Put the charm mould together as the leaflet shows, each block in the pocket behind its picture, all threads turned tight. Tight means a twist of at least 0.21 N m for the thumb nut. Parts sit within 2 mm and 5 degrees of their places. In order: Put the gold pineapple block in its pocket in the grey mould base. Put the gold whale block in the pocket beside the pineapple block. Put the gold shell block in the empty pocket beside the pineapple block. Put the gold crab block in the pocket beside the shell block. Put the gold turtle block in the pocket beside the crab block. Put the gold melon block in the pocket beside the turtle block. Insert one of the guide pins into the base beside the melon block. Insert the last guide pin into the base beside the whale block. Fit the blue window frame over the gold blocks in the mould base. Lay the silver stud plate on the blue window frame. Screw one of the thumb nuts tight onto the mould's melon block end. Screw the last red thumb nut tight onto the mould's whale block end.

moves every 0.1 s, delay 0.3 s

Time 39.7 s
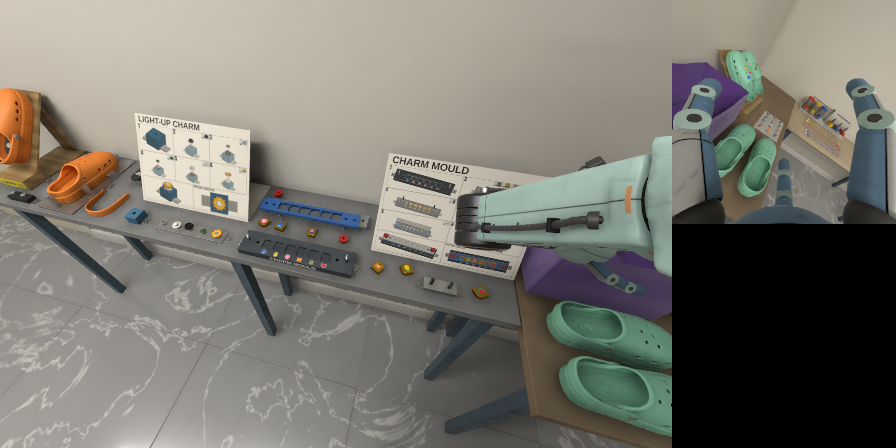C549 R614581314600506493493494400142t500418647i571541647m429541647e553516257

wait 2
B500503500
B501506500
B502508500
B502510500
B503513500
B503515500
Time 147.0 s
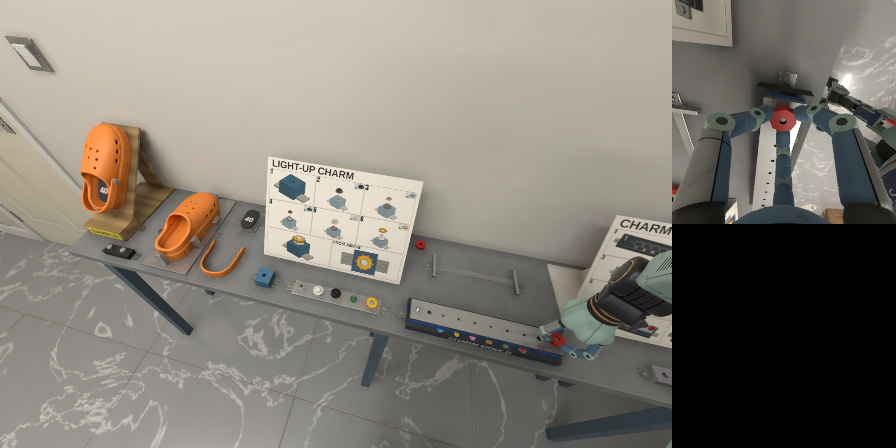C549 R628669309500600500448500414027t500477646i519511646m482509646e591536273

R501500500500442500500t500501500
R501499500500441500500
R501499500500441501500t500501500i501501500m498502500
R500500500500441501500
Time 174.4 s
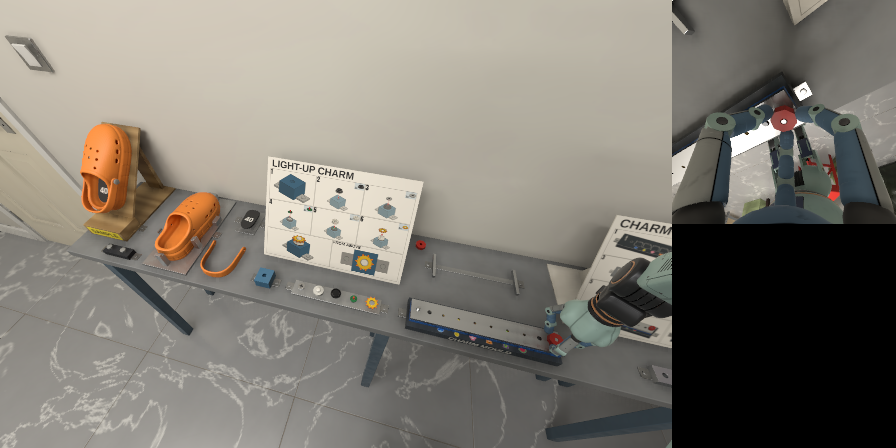C549 R629669309500600500522500403033t500475647i520514646m481515647e591537273

hold
R500499500
R500492500
R499481500500499500500
R496477504501493499500
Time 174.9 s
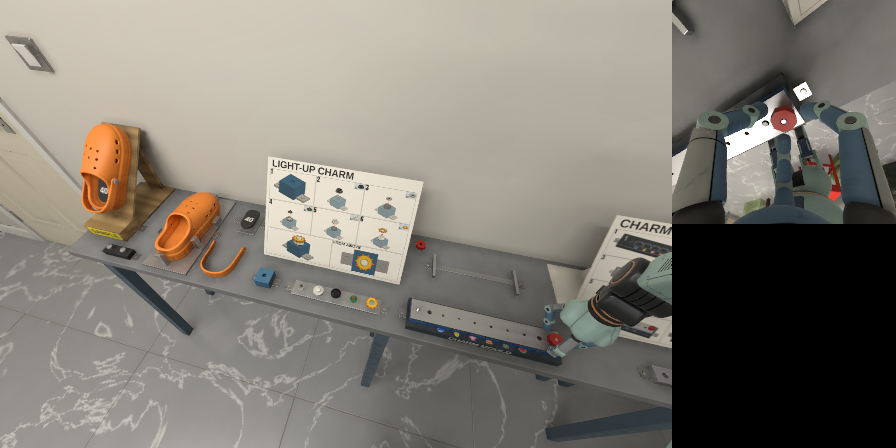C549 R629669309500600500522500403043t500471647i525515647m474515646e591537273

R490483512503484497500
R486491517504478495500
R485496519506476494500
R485499518507476493500
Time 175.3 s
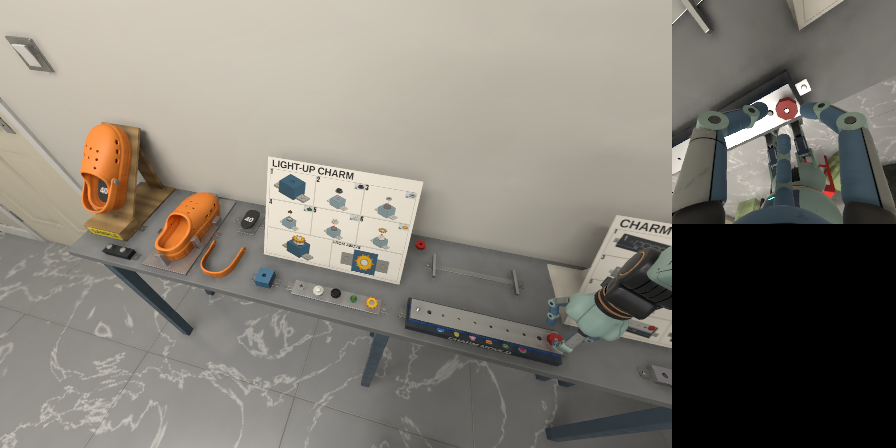C549 R627661311502600503534502406043t500471647i525515647m474515646e587532270

R485500516507476491500
R486500515507475491500
R487500515506475491500
R488500515504476491500
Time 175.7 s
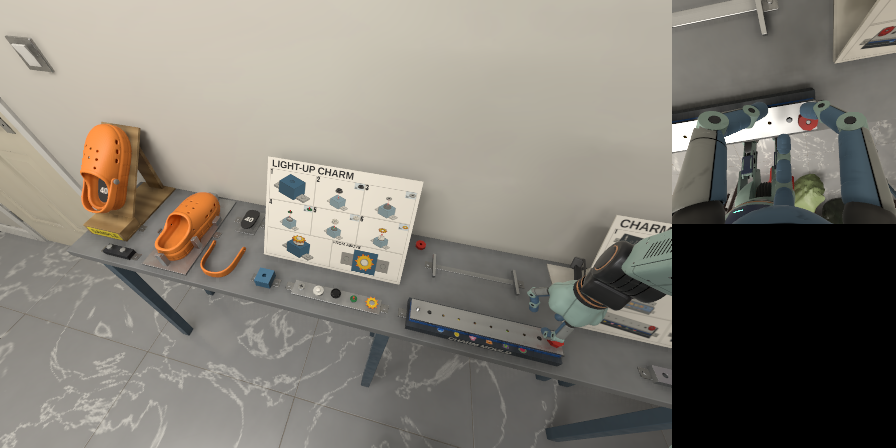C549 R621660319509599512562504422043t500471647i525515647m475515646e582530270

R487500516502475492500
R487500515500475493500
R487500515499475493500
R488500515498475493500
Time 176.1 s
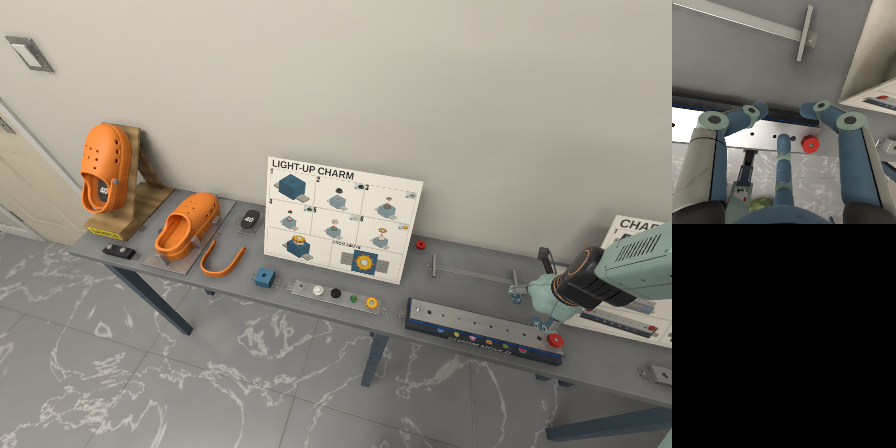C549 R616660326516596524587498451043t500471647i525515647m475515646e578528270

R488500516497474494500
R489500515497475494500
R489500514497475494500
R489500514497475493500
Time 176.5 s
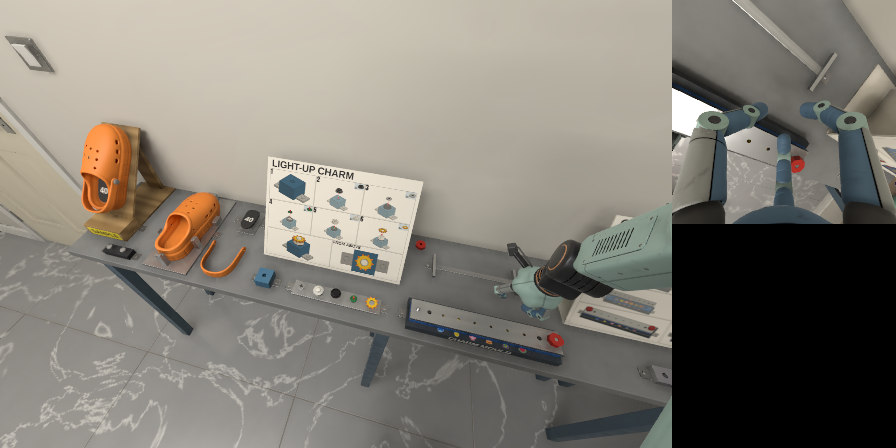C549 R610660333516595528598487489043t500471647i525515647m475515646e575529273

R489500515497475493500
R489500514497475494500
R489500514497474494500
R489500514498474493500
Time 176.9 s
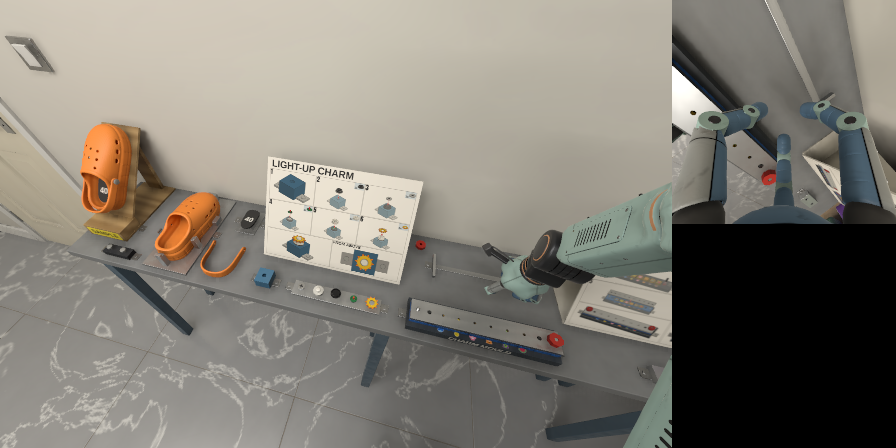C549 R605660339515595529593477527043t500471647i525515647m475515646e574530275

R489500513498475493500
R492500510498481494500
R496500505499491497500
hold
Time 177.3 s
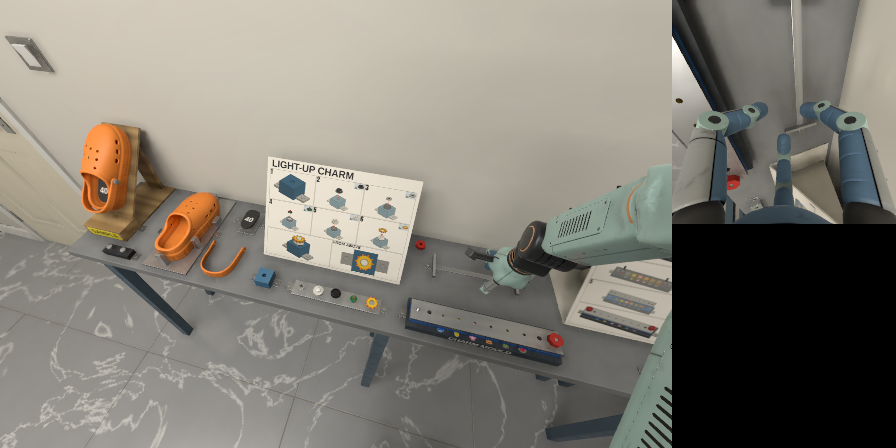C549 R600660345513594530573470562043t500471647i525515647m475515646e572532278

R500500500
hold
R498500503500494499500
R494500508499484496500
R490500513498477493500
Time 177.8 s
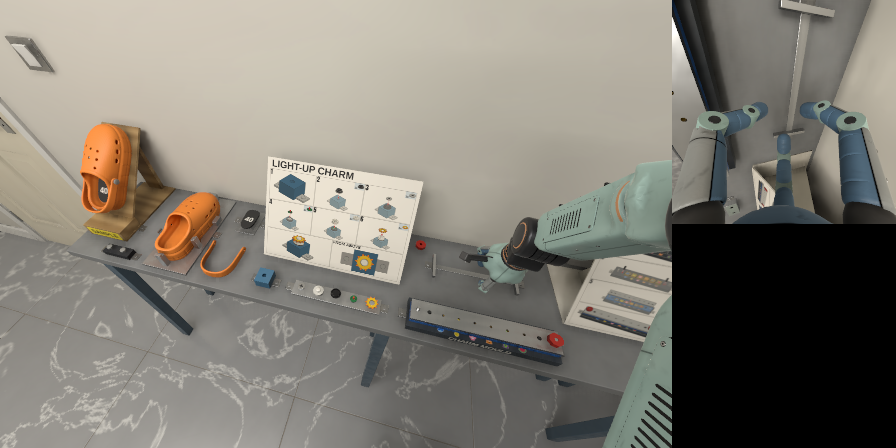C549 R599660347513594531563469571043t500471647i525515647m474515646e571532279

R489500514497475492500
R489500514497474492500
R489500514498474493500
R490501513498475493500
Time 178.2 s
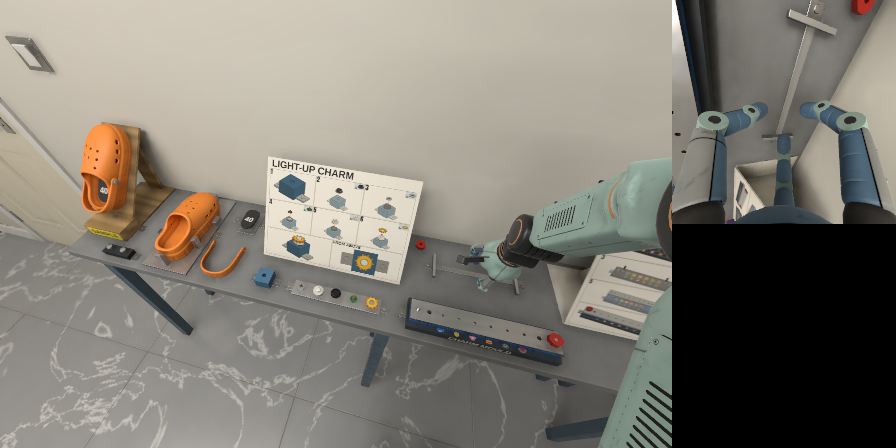C549 R596660351512594532545467583043t500471647i525515647m474515646e570533280

R489500514498475492500
R489500514498475492500
R489500514499474492500
R489501514499475493500
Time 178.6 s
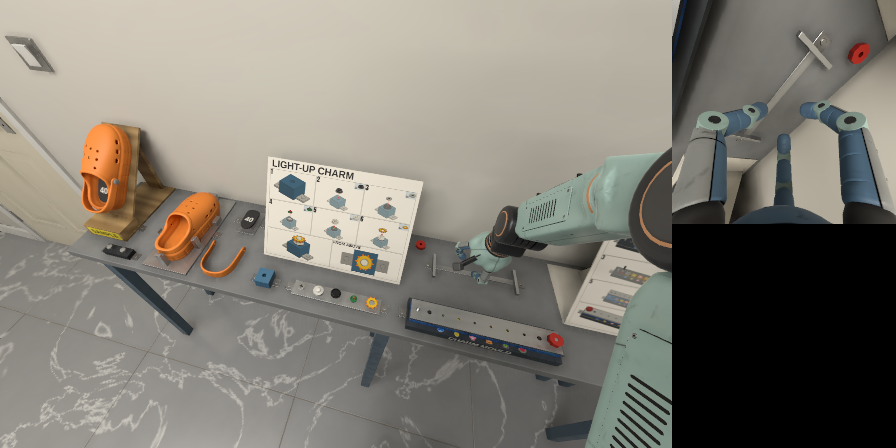C549 R592660357510594532505467594043t500471647i525515647m474515646e568535283

R489500514498475493500
R489501514498474492500
R488501515499475492500
R488501515499475492500
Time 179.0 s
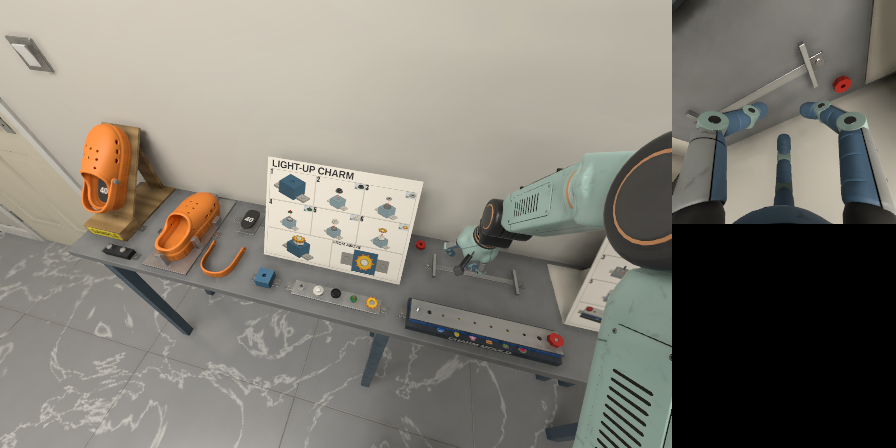C549 R587660363509594533466472590043t500471647i525515647m474515646e567537286

R488502515497475492500
R488503516496475493500
R489503517494475495500
R488503516492476496500
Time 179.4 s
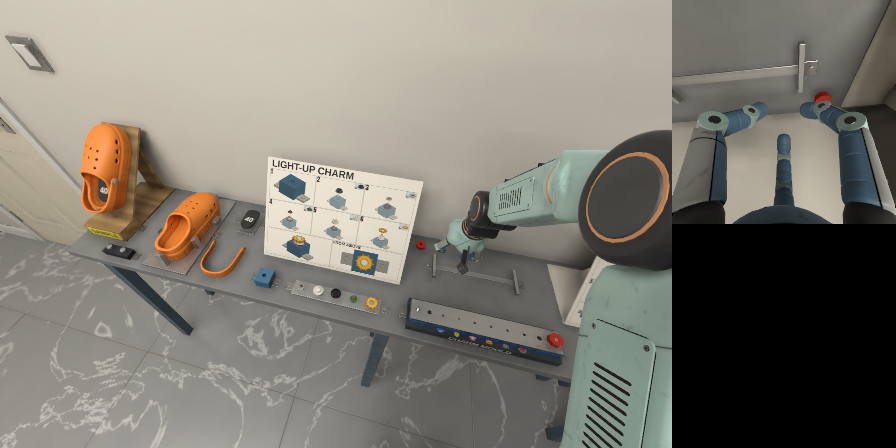C549 R582661370507594534431481569043t500471647i525515647m474515646e565540289

R487504516491476497500
R488506517491476497500
R488508518490475498500
R488512517490475499500
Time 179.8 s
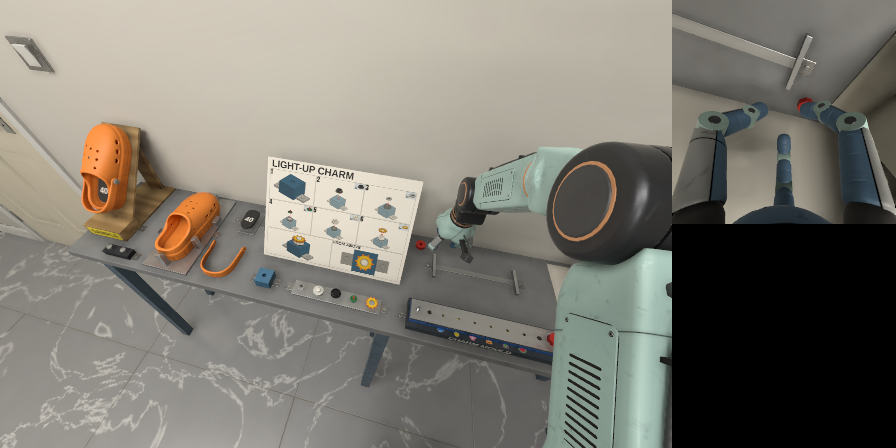C549 R576662377504596527408493539043t500471647i525515647m474515646e563546294

R489516516491475500500
R491518512493478500500
R495519507496483500500
R498515503499489500500
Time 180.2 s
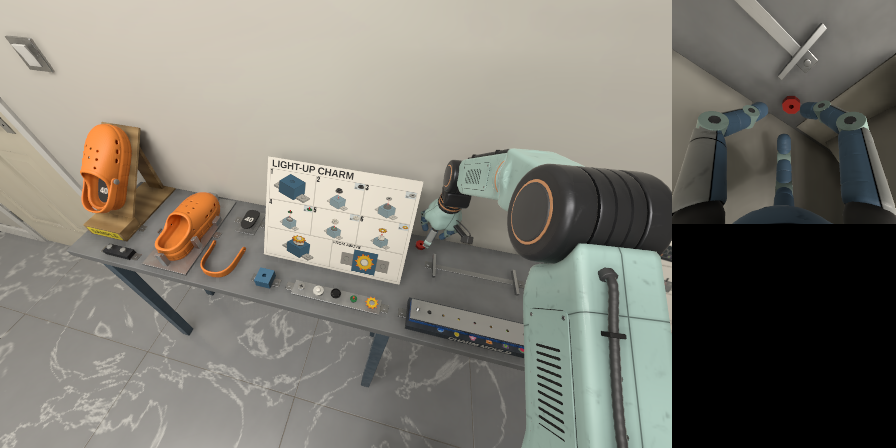C549 R571666384499599512400499503043t500471647i525515647m475515646e562558302

R499508501
hold
hold
R500505498500500500500t500501500i499499500
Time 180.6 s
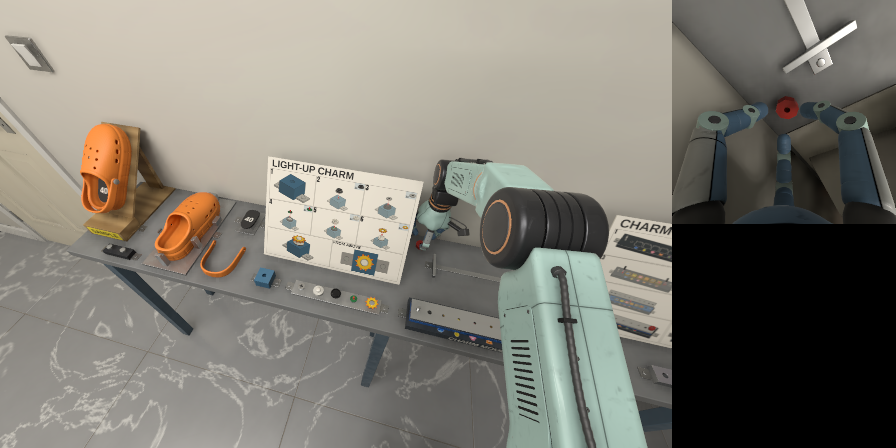C549 R568673387497600504403498477043t500471647i525515647m474515646e561570308

R499511496t500505498i495497498m505497498
R499512497t500501500i499499500m500500501
R499509499m500500501
R500506500
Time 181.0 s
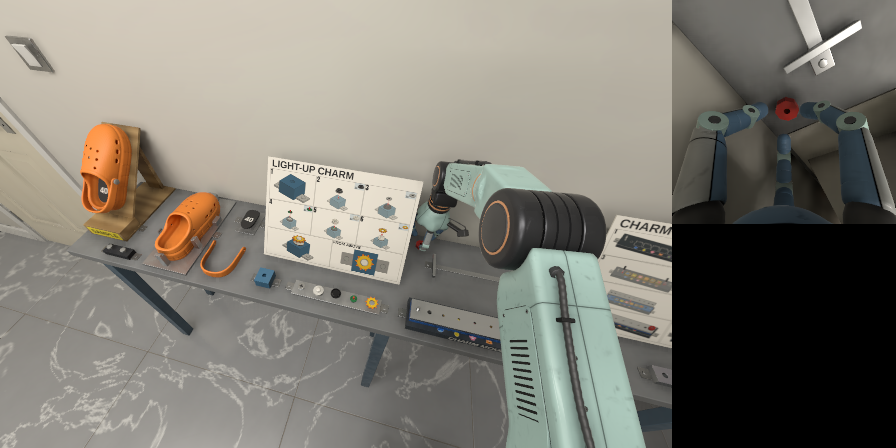C549 R568674387497600505403498476043t500471647i525515647m474515646e561570308

R500504500
hold
hold
R500500500
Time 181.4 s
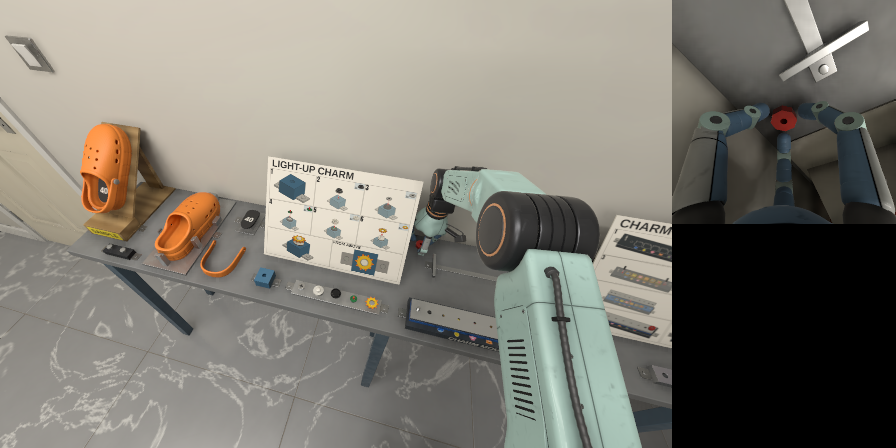C549 R567679386497600504403498476040t500472647i524514647m475514647e561572309

hold
Rt500505500i496497500m505497500
hold
Rt500505500i495497500m505497500
Rt500505500i495498500m505497500
Rt500505500i495498500m505497500
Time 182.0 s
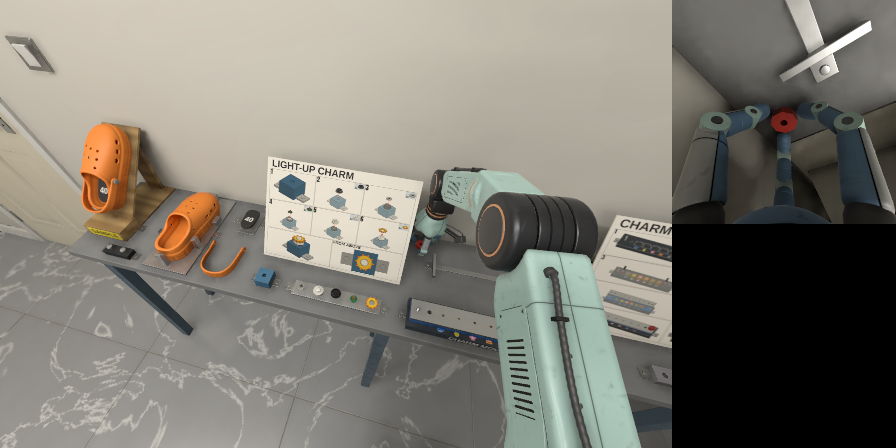C549 R567679386497600505403498476036t500474647i522513647m477513647e561572309

Rt500504498i495498497m505497497
Rt500506497i491495495m510494495
Rt500508496i489493494m512493493
R500498500t500509496i489493494m512494494
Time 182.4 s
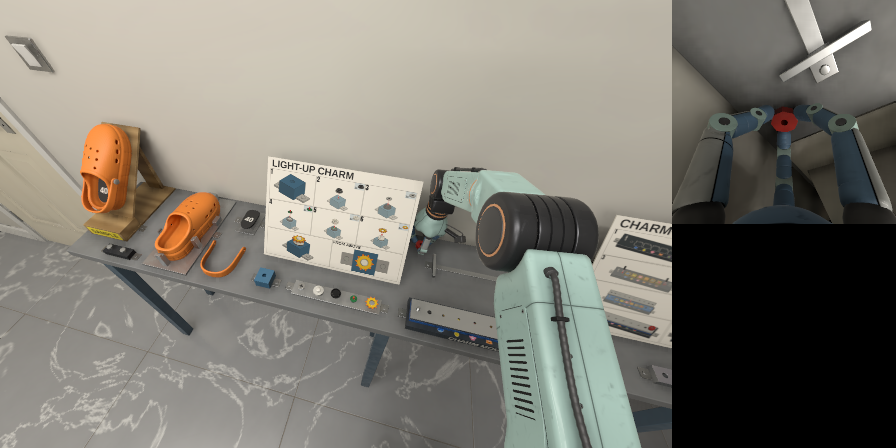C549 R568679386497600505403498476027t500479647i519511647m481511648e561572309

R500486500m512494494
R501472500500498500500i488493494
R508461496500493500500t500509496m512494494
R515457489499488499500i487493494
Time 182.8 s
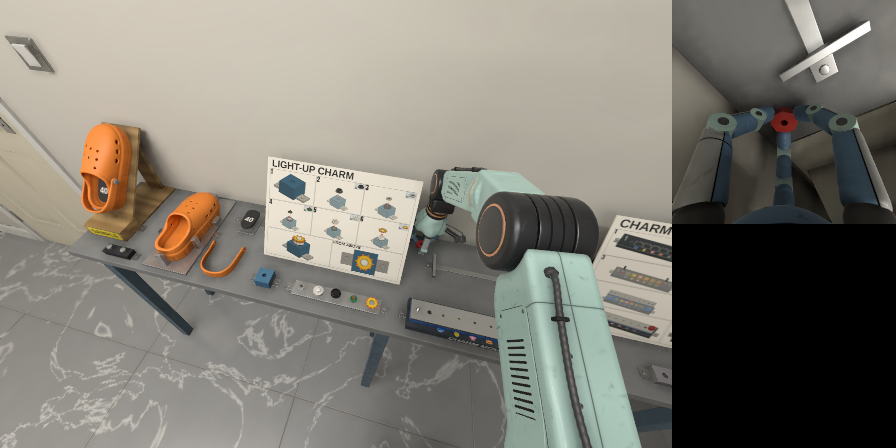C549 R567678386497600504403498476025t500479646i518510646m482510646e561572309

R515464474499484499500m513493494
R509476459499480500500
R498485451499477500500
R487492449499476500500
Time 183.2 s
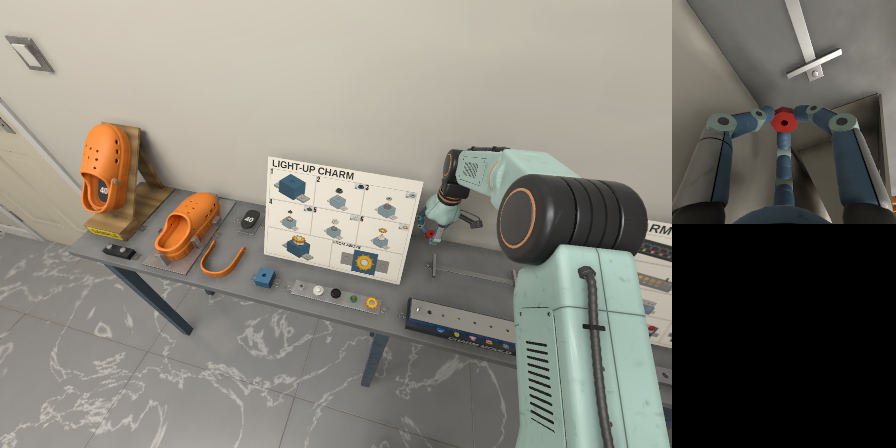C549 R572662382498600504407499463025t500479646i518510646m482510646e562562304

R479496449499475500500
R475499450499474500500
R473500451499475501500
R472501453499476501500
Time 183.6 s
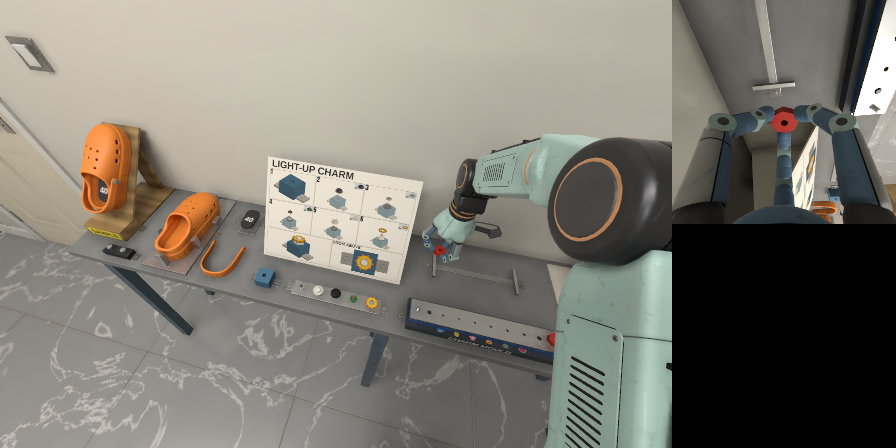C549 R569656361497600503425499434025t500479646i518510646m482510646e562543292

R472506456499479501500
R473511458499482501500
R481516471499487500500
R490518485500491500500
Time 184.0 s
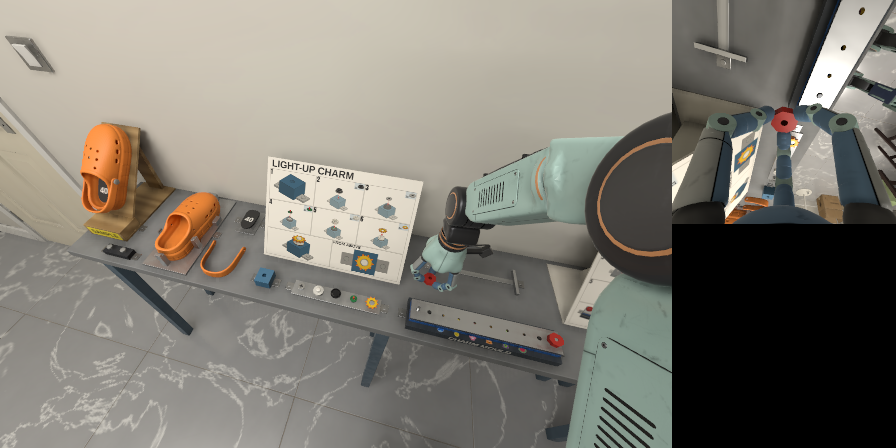C549 R555657338495600501458499409025t500479646i518510646m482510646e556530279

R496513494
R499504499
hold
hold
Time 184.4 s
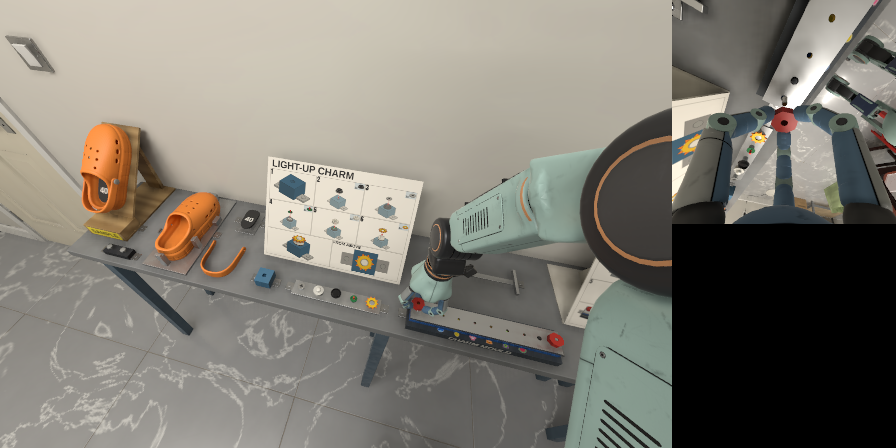C549 R550663329495600500472499404025t500479646i518510646m482510646e554529279

R501500500
R503501501
R504501501m513494494
R505501501
R505501502500500499500
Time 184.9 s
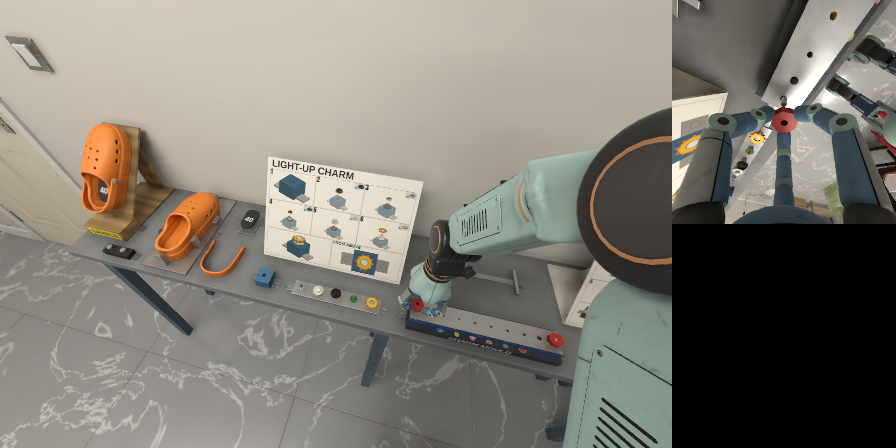C549 R550664329495600500472499404025t500479646i518510646m482510646e554530279

R505502502
hold
R501502500
R500504500
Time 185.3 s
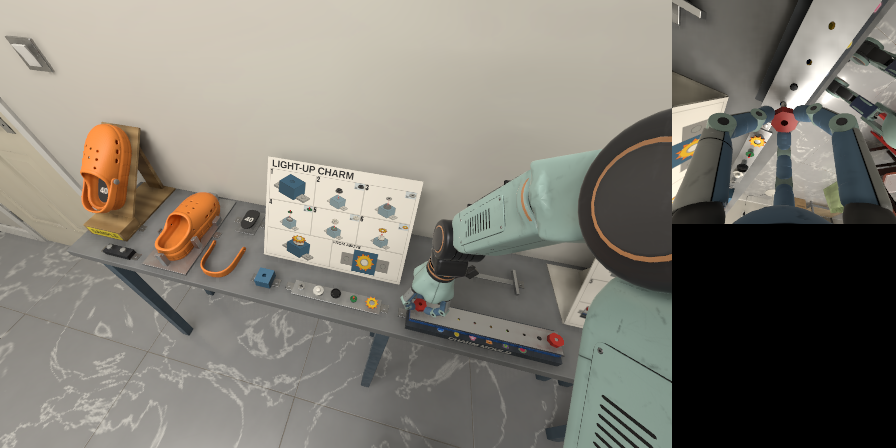C549 R552664329496600500472499404025t500479646i518510646m482510646e554530280

R500505500
R500505500
R500506500
R499508500
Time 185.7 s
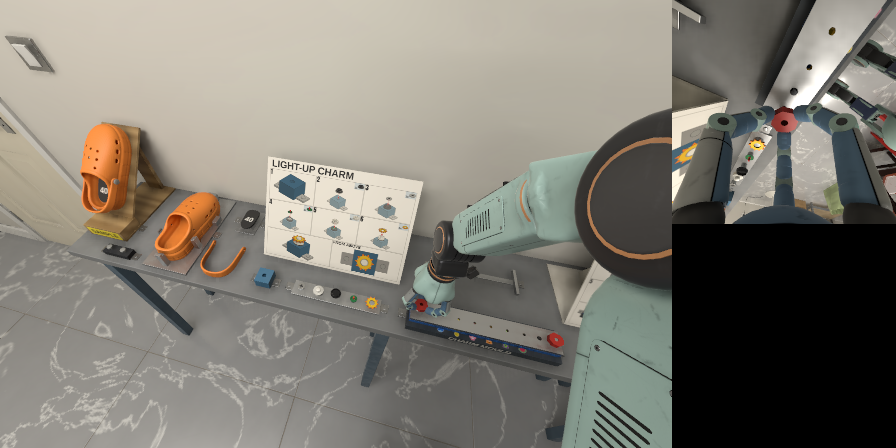C549 R553666329496600500472499404025t500479646i518510646m482510646e555531281

R500500500
R500499500m510494496
Ri485492493
hold
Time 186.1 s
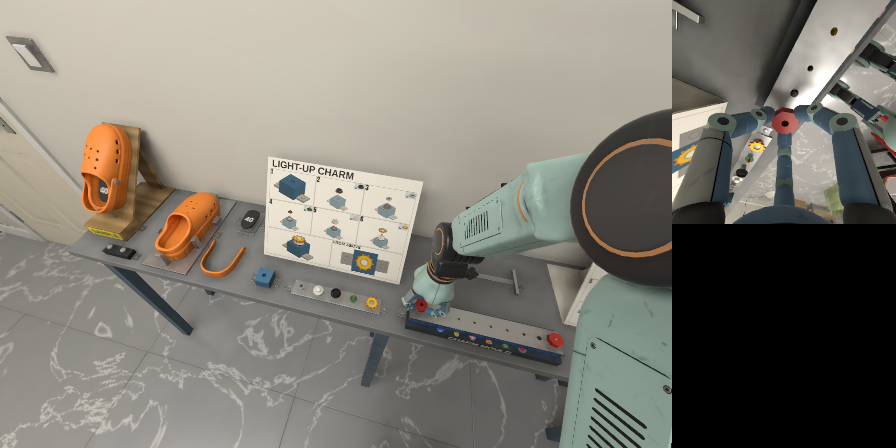C549 R553667330496600500472499404025t500480645i519510646m484511645e555532282

hold
hold
R499498500
R499496500
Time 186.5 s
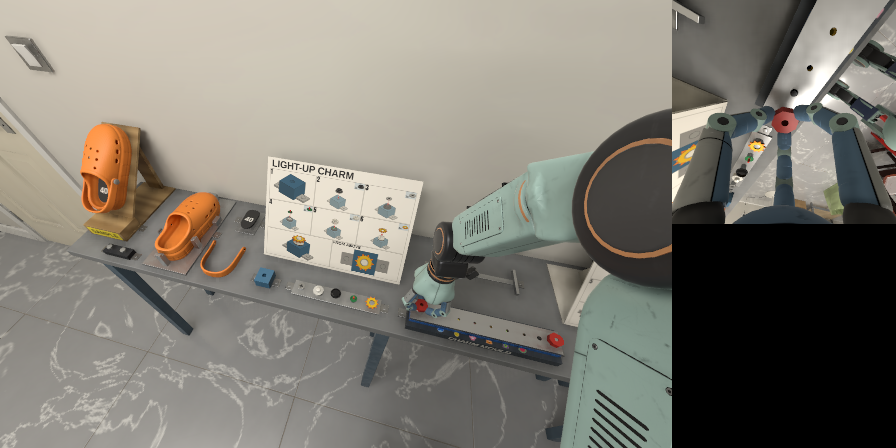C549 R553666330496600500472499404025t500480646i519510646m483510646e555531281

R499495500
R498495500501500500500
R493496499
R490499498
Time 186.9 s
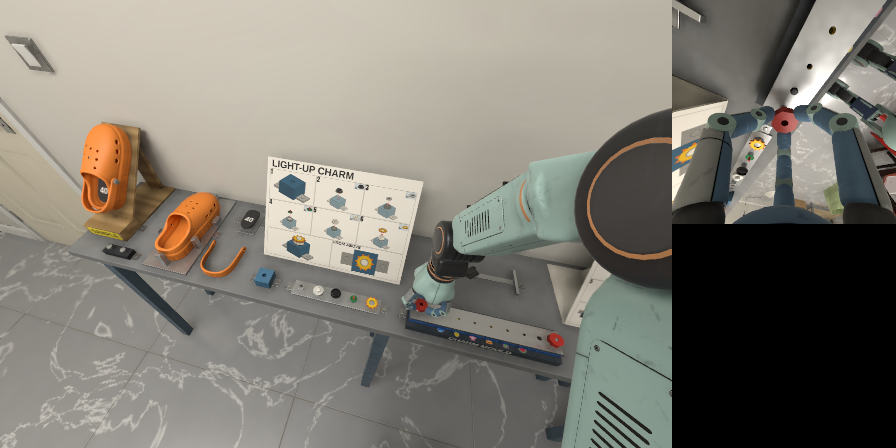C549 R552665329496600500472499404025t500480646i518510646m482510646e555531281

R493500498
hold
hold
hold
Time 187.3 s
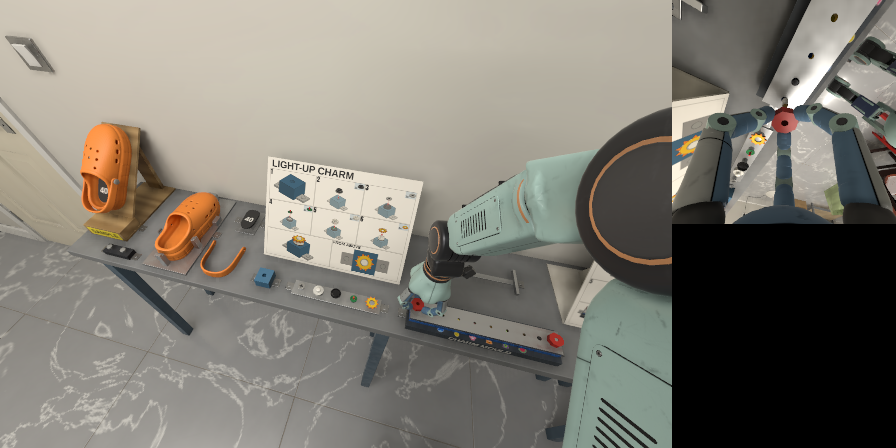C549 R549664329496600501472500404025t500480646i518510646m482510646e553530279

R501501500
R503501501499500499500
R505501502
R505501502500500499500
R505501501500500498500
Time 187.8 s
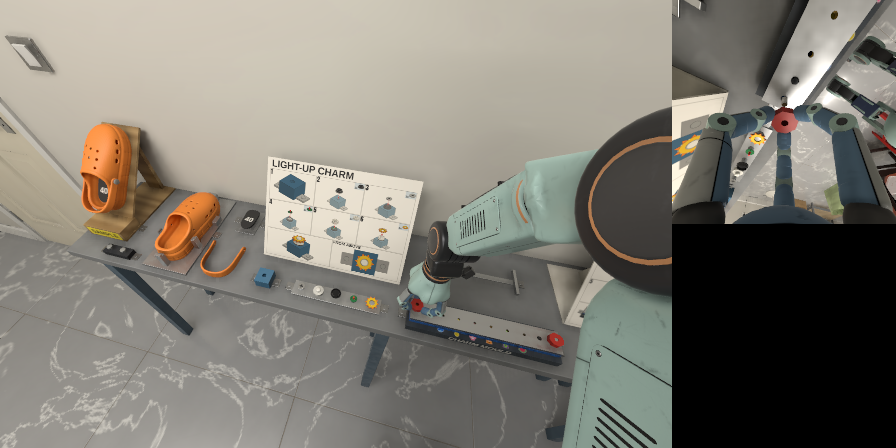C549 R550664329497600500472499404025t500480646i518510646m482510646e553530280

R504502501499500498500
R502502501
R500502500
R500504500
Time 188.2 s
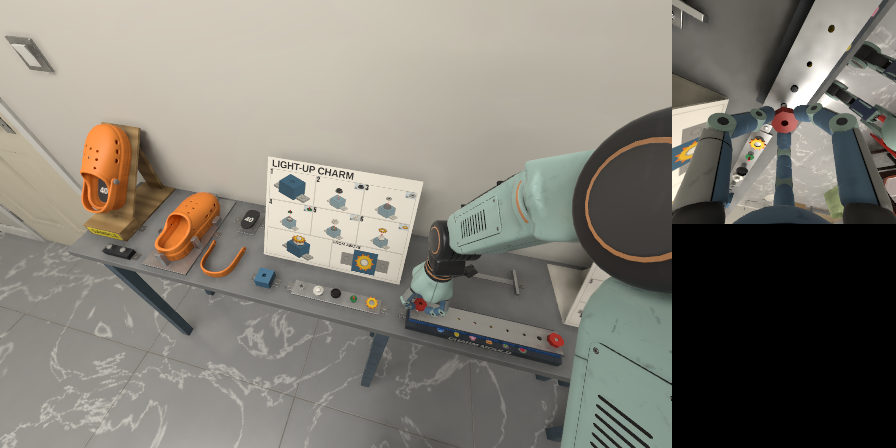C549 R552665330499600500472499404025t500480646i518510646m482510646e554530280

R500505500
R500505500
R500505500t501509496i485492492m512495495
R500505500
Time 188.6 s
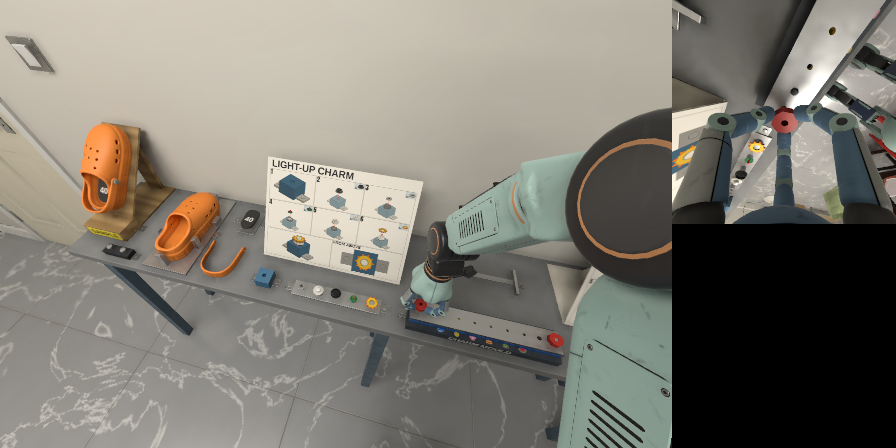C549 R552666330499600499472499404025t500480646i518510646m482510646e554531281

R500505500
hold
hold
hold
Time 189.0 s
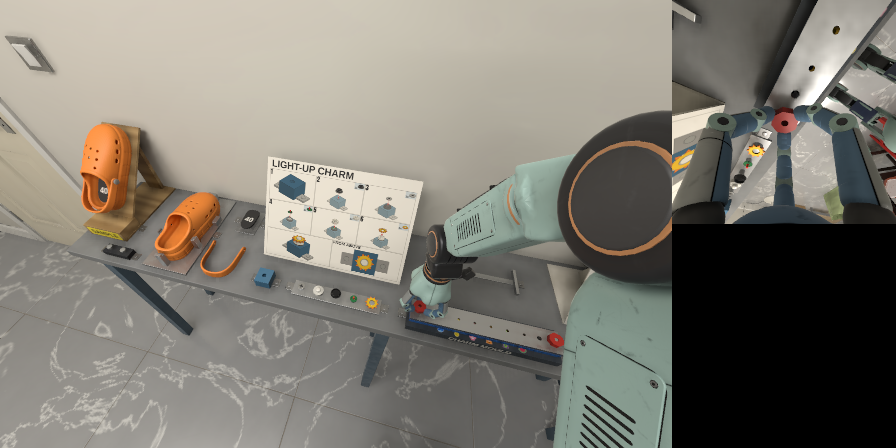C549 R552668330499600499472499404025t500480646i518510646m482510646e554533283

R500500500500512500500t501511496i483490491m514494494
R500500500500527500500t501513494i481489489m517493492
R501500500500542500500t501511496i483491491m514494494
R501500499500554500500t501508496i485492492m511495495
R501500499500558499500t501509496i484492492m512494495
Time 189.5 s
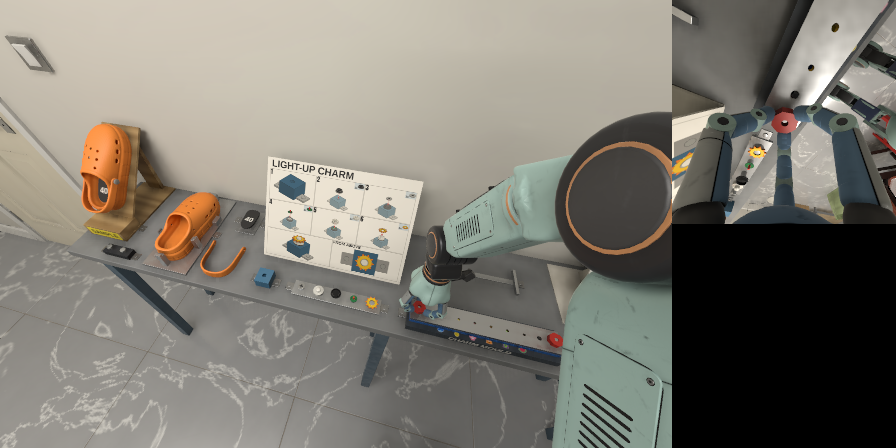C549 R552669330499600499465499406025t500480646i518510646m482511646e554533283

R500500499500558499500t501511495i483491491m514493494
R500500499500559500500t501512494i481490489m517492492
R500500499500559500500t501513494i481489489
R500500499500559500500t501513494
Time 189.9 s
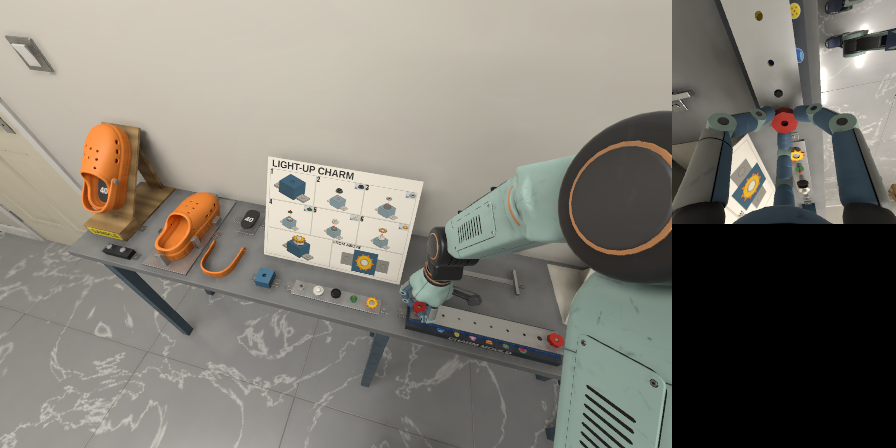C549 R552669330499600500411499455025t500480646i518510646m482511646e554533283

R499500499500559500500t501513494
R499500499500558500500
R499500499500560500500
R499500499500558500500
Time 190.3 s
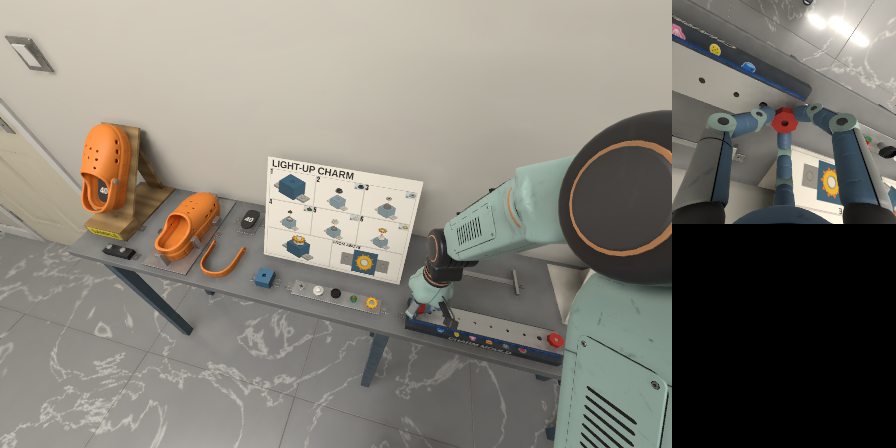C549 R552669329499600501409499542025t500480646i518510646m483511646e554532283

R499500499500559500500
R499500500500560500500
R498500500500560500500
R499500500500558500500
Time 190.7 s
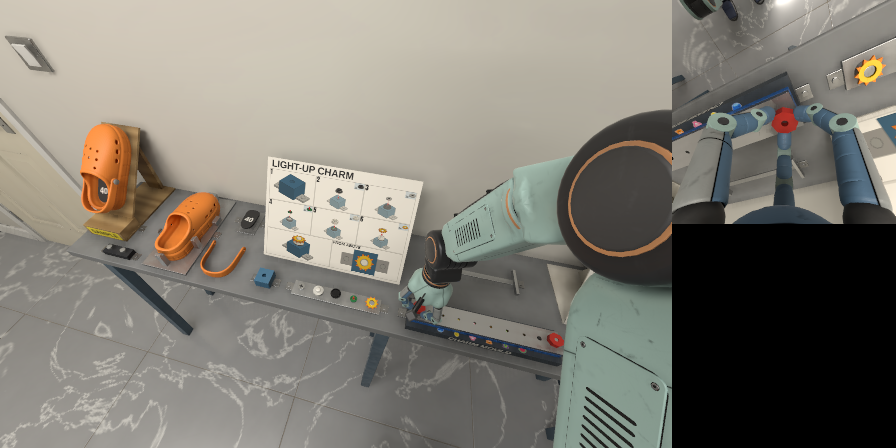C549 R552669329501600502476499597025t500480646i518510646m482511646e553532283

R499500501500559500500
R499500501500559500500
R499500501501559500500
R499500501501559500500
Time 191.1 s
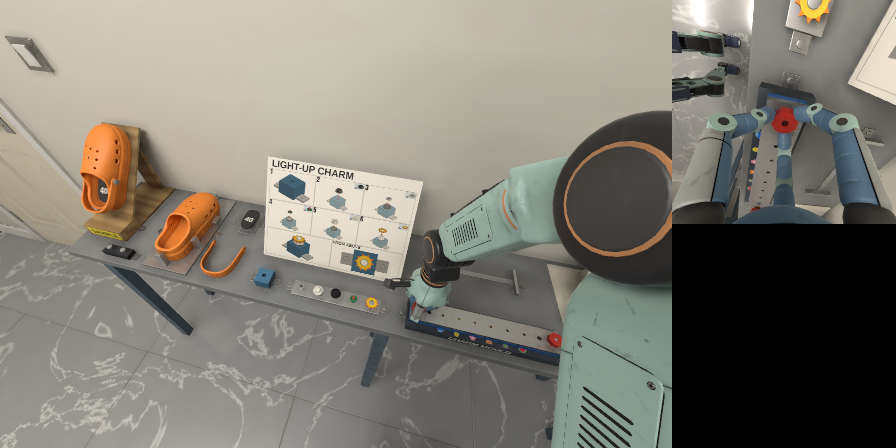C549 R552669329502600501561498579025t500480646i518510646m483511646e553533283

R500500501500558500500
R500500501500559500500
R500500501501559500500
R500500501501559500500t501512494i480490489
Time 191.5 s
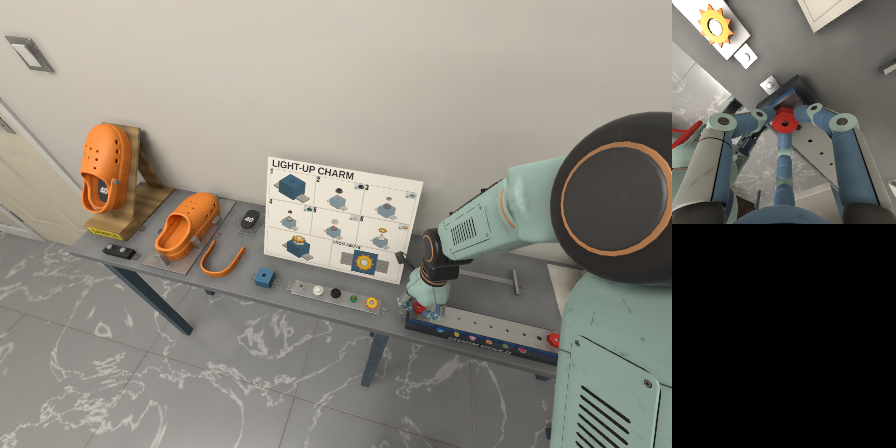C549 R552669329502600500600498502025t500480645i518510646m483511646e553533283

R501500501500557500500
R501500501500543500500
R500500500500528500500
R500500500500514500500
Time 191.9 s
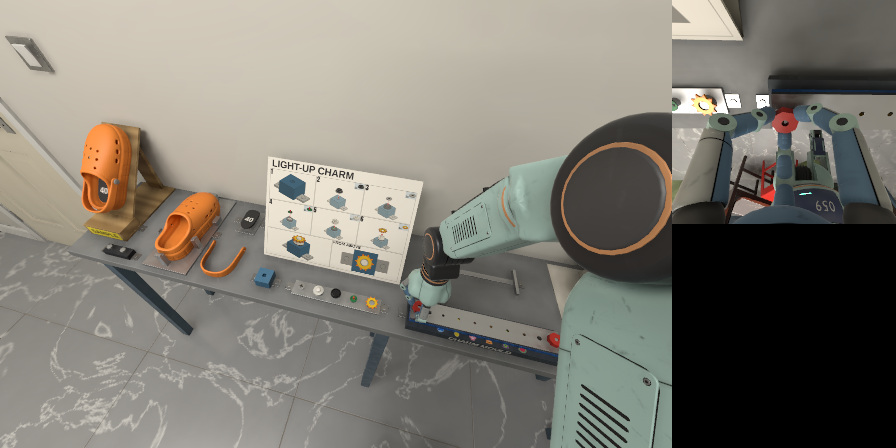C549 R552669330501600499563499422025t500480645i518510646m483511646e553533284

hold
Rt501510496i483491491m514493494
R500500500500500500500t501510496
Rt501505498i489495495m508496497
